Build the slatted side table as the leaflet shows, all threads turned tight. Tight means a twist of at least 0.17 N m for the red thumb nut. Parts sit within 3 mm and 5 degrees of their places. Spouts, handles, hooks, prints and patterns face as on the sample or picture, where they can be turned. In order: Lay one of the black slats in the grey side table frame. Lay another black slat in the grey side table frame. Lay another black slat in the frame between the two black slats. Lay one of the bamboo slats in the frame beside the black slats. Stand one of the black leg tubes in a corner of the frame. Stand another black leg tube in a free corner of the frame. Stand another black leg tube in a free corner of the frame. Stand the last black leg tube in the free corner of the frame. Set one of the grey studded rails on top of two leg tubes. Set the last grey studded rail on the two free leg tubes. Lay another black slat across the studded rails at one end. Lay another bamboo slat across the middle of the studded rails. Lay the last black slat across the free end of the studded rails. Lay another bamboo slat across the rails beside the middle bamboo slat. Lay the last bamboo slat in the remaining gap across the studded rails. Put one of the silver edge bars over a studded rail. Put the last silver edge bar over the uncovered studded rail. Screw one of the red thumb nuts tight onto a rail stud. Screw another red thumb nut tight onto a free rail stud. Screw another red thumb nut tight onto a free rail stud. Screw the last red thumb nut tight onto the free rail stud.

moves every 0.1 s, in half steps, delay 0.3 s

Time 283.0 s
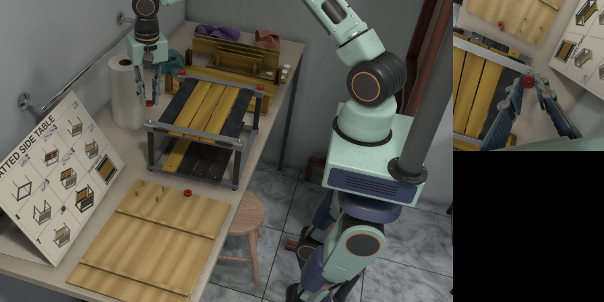C539 R461693547500600500408500461023e543591550

R500516500
R500530500
R500540500
R500540500
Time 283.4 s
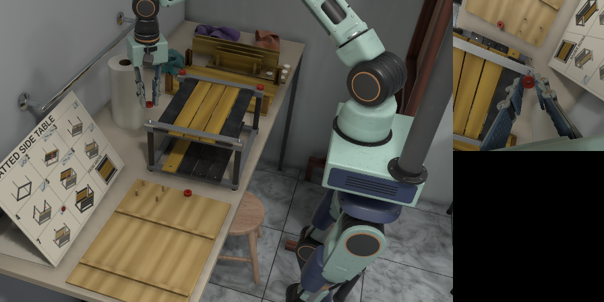C539 R461695547500600500408500461023e543591550

R500534500
R500524500
R500516500
R500510500
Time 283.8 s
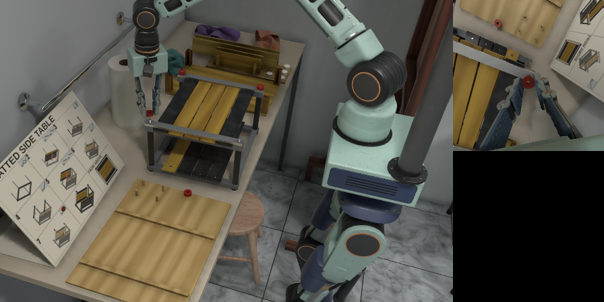C539 R461703547500600500408500461023e541595551

R500508500
hold
hold
hold
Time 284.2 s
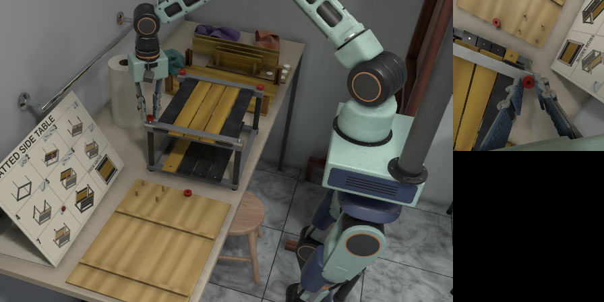C539 R461706547500600500408500461023e540596551

hold
R500502500
R500504500
R500506500
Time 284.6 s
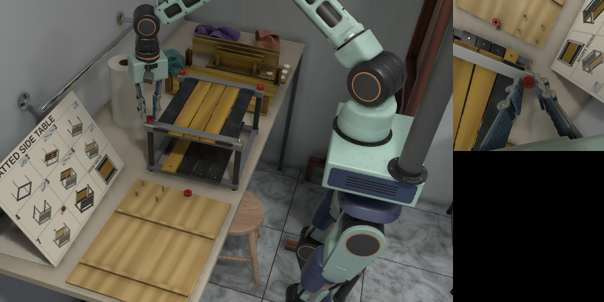C539 R461706547500600500408500461023e540597551

R500506500
hold
hold
R499504498500500500510
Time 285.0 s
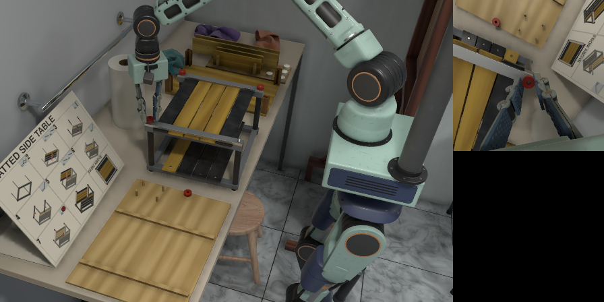C539 R461707547500600500408500461023e540597551

R499504498500500500509
hold
hold
R501498502
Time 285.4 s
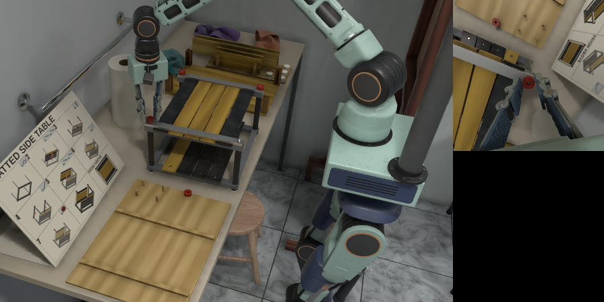C539 R461708547500600500408500461031e540597551

R499496503
R499496503500494500500
R500498500500480500500
R500500500500460500500
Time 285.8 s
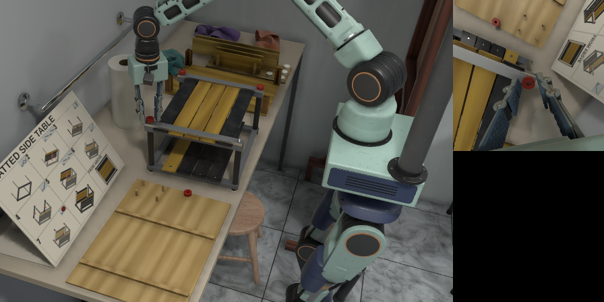C539 R461707547500600500408500461032e540597551

R500500500500436500500
R500500500500422500500
R501500502500418500500e507518526
R500500500500416500500
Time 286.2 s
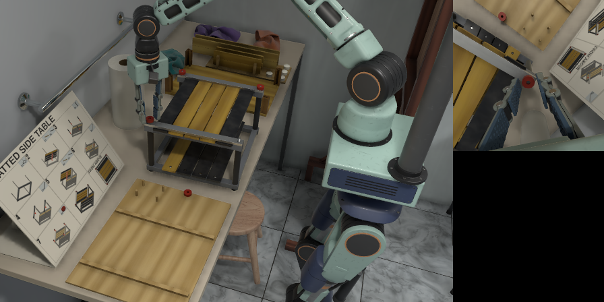C539 R461707547500600500419500442032e540598553

R498500501500416500500
R500500500500438500500
R500500500500470500500
hold
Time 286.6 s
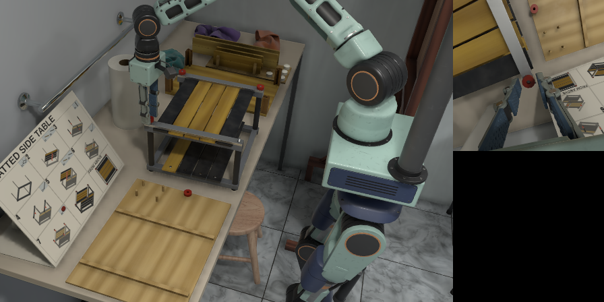C539 R461707547500600500469500405032e541601557

hold
hold
R500500500500514500488
R500500500500532500500
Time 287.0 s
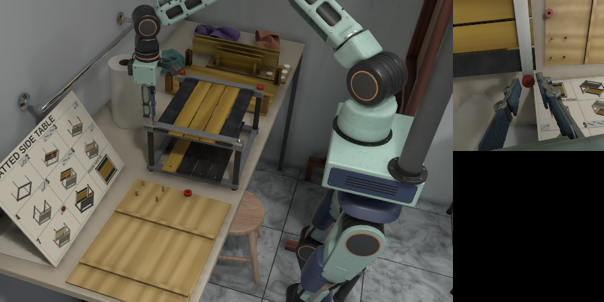C539 R461707547500600500490500401032e541603559

R500500500500564500500
R502500499500590500500
R502502499500604500494
R502502499500606500500e496484480
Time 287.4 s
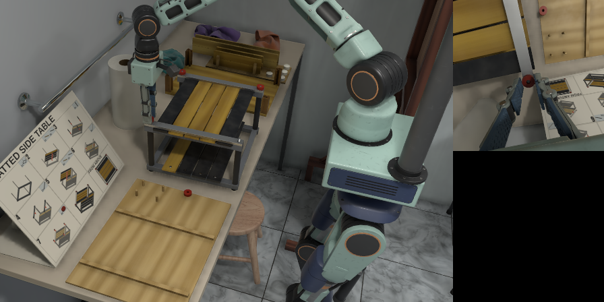C539 R461707547500600500472500404024e541602558

R501502497500606500500
R501502497500606500500
R501502497500606500500
R501502497500606500500
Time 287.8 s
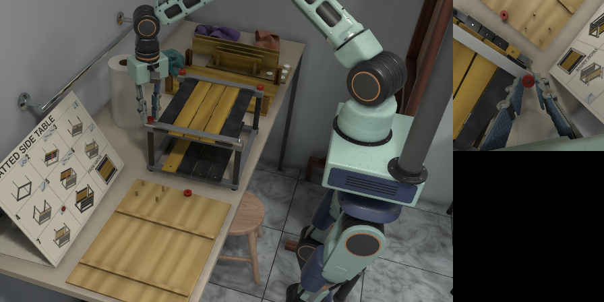C539 R461707547500600500412500452023e540598553

R499502498500606500500
R499502498500606500500
R499502498500606500500
R499502498500606500500
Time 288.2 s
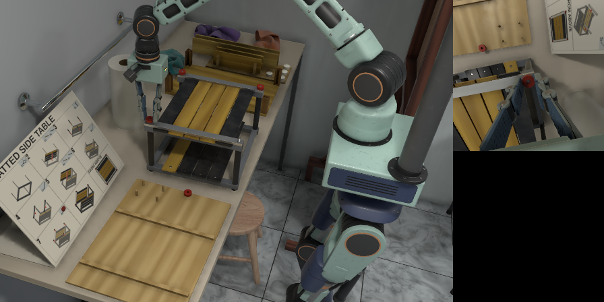C539 R461707547500600501405500531023e539594547

R499502498500608500500
R499502498500606500500e493494479
R499504498500606500500
R499504498498604501500
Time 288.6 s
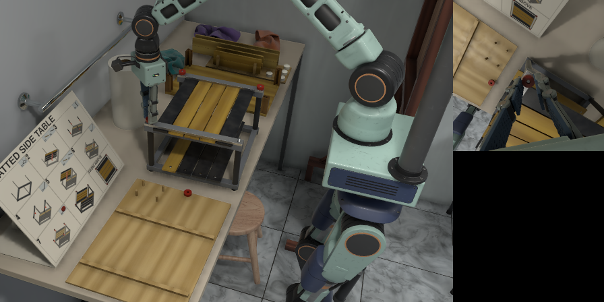C539 R461707547500600501457499590023e537591540

R499504498500606500500
R499504498500608500500
R500504500500606500500
R500504500500606500500
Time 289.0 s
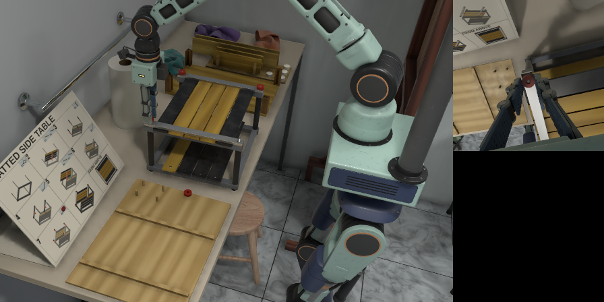C539 R461707547500600500536500593023e535590535

R500504500500604500500
R500504500500608500500
R500504500500608500500
R500504500500606500500
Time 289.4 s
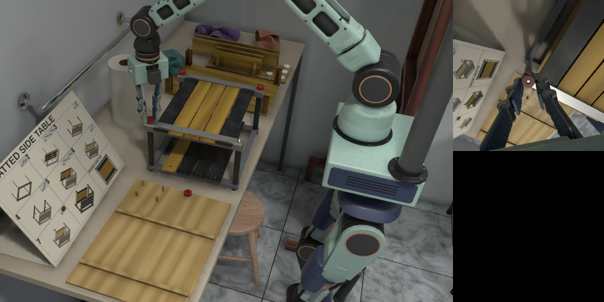C539 R461707547500600501592500539023e533589527

R501504502500604500500
R503504501500606500500
R503506501500606500500
R503506501499600498500
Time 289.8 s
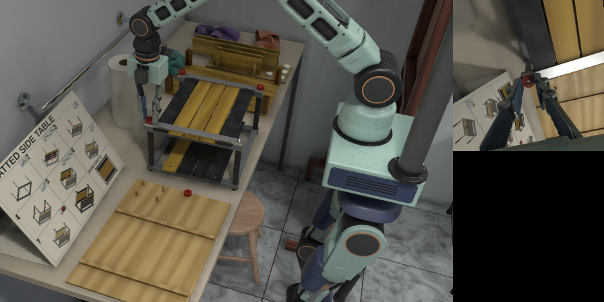C539 R461707547500600501592501460023e531589520

R503506501499562498500
hold
hold
hold
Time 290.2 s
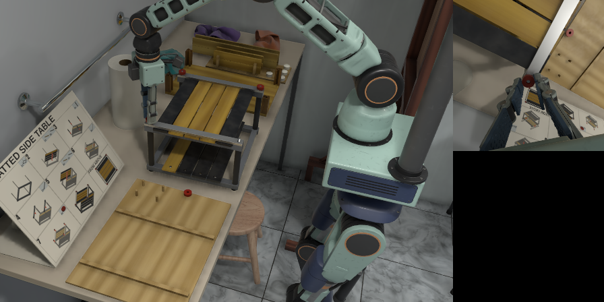C539 R461707547499600500540501408023e529591514

R503504501499486498510
R502504499499468498508
R502504499499436498500
R500502500500410500500
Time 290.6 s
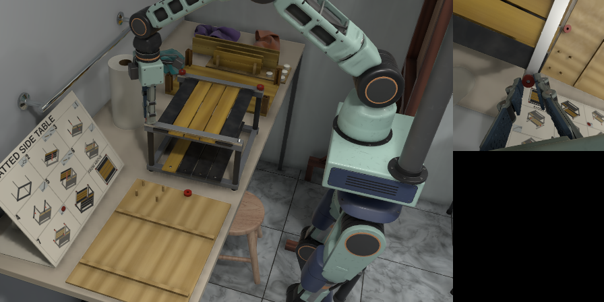C539 R461707547499600500537501407023e529591513

R501500502501400502500e513492536
R501500502500398500500
R500498500500398500500
R500498500500398500500
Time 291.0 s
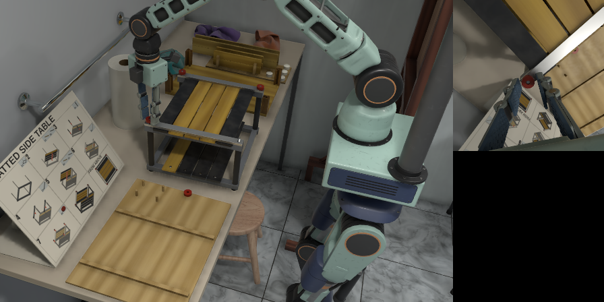C539 R461707547500600500580501439031e530590516

R500500500500398500500
R500500500500398500500
R500500500500396500500
R500500500498398501500
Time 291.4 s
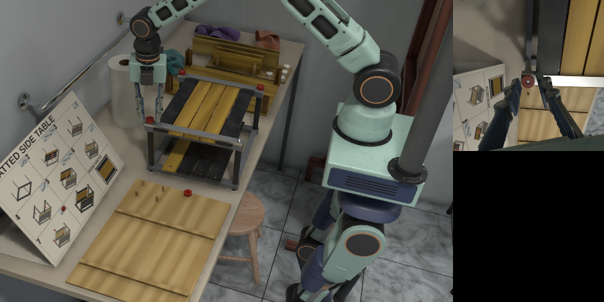C539 R461707547500600501599500512031e532589523

R500500500498398501500
R500500500500400500500
R500500500500400500500
R500500500500398500500
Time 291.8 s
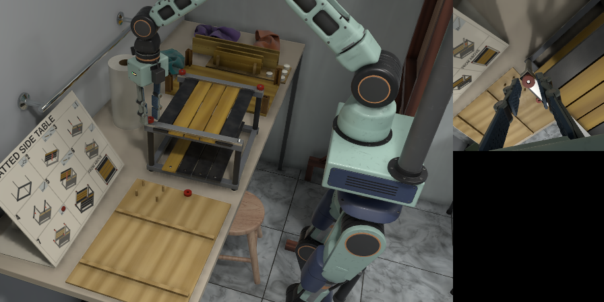C539 R461707547499600500569500573031e534589530

R500500500500398500500
R500500500500398500500
R498500501500398500500e509510534
R500500500500400500500
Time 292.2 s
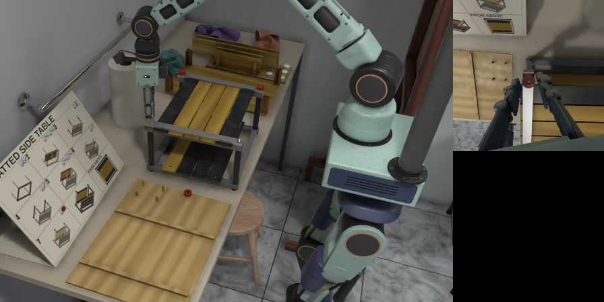C539 R461707547500600500489500599031e536590536

R500500500500398500500
R500500500500398500500
R500500500500398500500
R500500500500398500500
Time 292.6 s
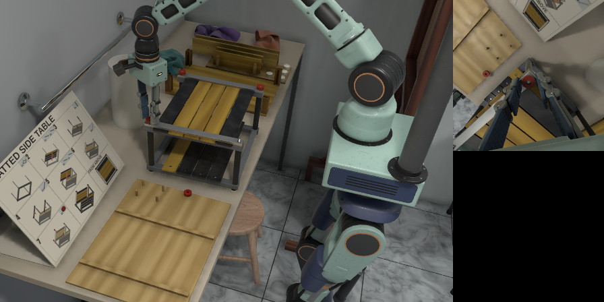C539 R461707547500600500422500563031e537593543

R500500500500398500500
R500500500500398500500
R500500500500398500500e511520533
R500500500498400501500
